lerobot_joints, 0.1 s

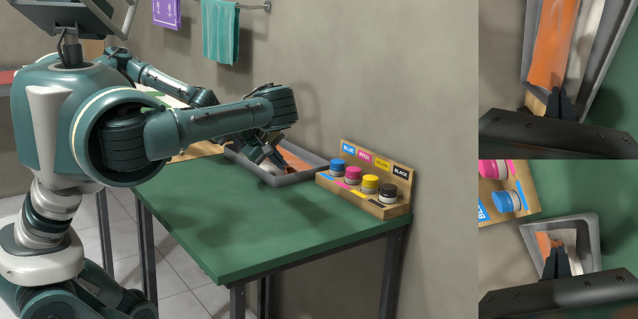R joints 95 6 -111 85 -128 67 6, 579 25 844, 66 -1 -75, -75 3 -66, 3. L joints 93 49 -110 107 45 -55 -14, 575 218 841, 66 -2 -75, -75 1 -66, 2. Torso joints 308. Base. Camera -236 -1079 1387, 49 79 -36, 85 -52 0
{"right_j1.pos": 94.5, "right_j2.pos": 6.3, "right_j3.pos": -111.0, "right_j4.pos": 85.4, "right_j5.pos": -127.8, "right_j6.pos": 67.2, "right_j7.pos": 5.7, "right_grip.pos": 2, "left_j1.pos": 93.2, "left_j2.pos": 49.4, "left_j3.pos": -110.0, "left_j4.pos": 106.6, "left_j5.pos": 44.9, "left_j6.pos": -54.5, "left_j7.pos": -13.8, "left_grip.pos": 2, "t1.pos": 308.5, "forward.pos": 0.0, "left.pos": 0.0, "turn_left.pos": 0.0}

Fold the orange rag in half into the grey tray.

{"right_j1.pos": 93.7, "right_j2.pos": 6.0, "right_j3.pos": -112.0, "right_j4.pos": 87.3, "right_j5.pos": -130.0, "right_j6.pos": 68.2, "right_j7.pos": 8.6, "right_grip.pos": 4, "left_j1.pos": 91.5, "left_j2.pos": 50.4, "left_j3.pos": -110.3, "left_j4.pos": 108.6, "left_j5.pos": 41.5, "left_j6.pos": -54.8, "left_j7.pos": -11.3, "left_grip.pos": 4, "t1.pos": 308.5, "forward.pos": 0.1, "left.pos": 0.1, "turn_left.pos": 0.0}
